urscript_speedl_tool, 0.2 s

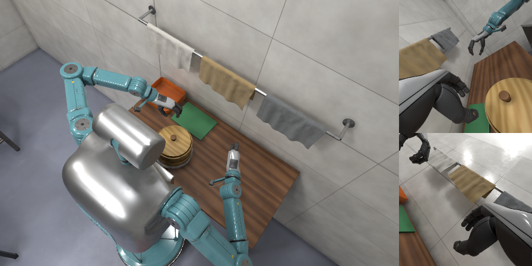R 222 1143 561, 19 70 69, 11 -71 70, 37, tips 15 21 124, 21 73 126, 4 73 126. L -71 1106 734, 22 98 -1, -97 22 11, 43, tips 15 -18 125, 21 -76 125, 5 -75 125. Base. Camera 1372, 5 87 50, 100 -6 0

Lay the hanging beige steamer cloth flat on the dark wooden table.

speedl(in_tool([0.003, 0.063, 0.024, -0.27, -0.16, -0.03]), a=5) # right
rq_move(155) # right
set_thumb([0.000, 0.000, 0.000]) # right
set_index([0.000, 0.000, 0.000]) # right
set_middle([0.000, 0.000, 0.000]) # right
speedl(in_tool([-0.107, -0.017, -0.043, 0.48, -0.20, -0.28]), a=5) # left
rq_move(144) # left
set_thumb([0.000, 0.000, 0.000]) # left
set_index([0.000, 0.000, 0.000]) # left
set_middle([0.000, 0.000, 0.000]) # left
set_base([0.000, 0.000, 0.00])
